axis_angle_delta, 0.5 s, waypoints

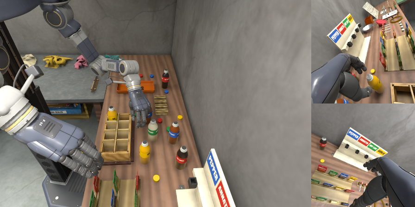R 430 -412 449, 0 0 -100, 100 0 0, 96, tips 15 -12 123, 21 106 124, 4 106 125, -13 107 122, -28 104 102. L 497 -83 237, -1 -22 -98, -63 76 -16, 42, tips 15 -19 124, 24 -75 125, 6 -76 125, -10 -40 66, -21 -39 59. Base. Camera 636 -624 834, -8 75 -66, 99 14 4

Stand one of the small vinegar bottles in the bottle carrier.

right position: 0.0 0.0 0.0; rotation: -0.88 -0.44 -0.18 0.1
left position: 6.4 10.3 -3.9; rotation: 0.91 0.01 0.41 13.9; thumb: 0.0 0.0 0.0; index: 0.0 0.0 0.0; middle: 0.0 0.0 0.0; ring: 0.0 0.0 0.0; little: 0.0 0.0 0.0
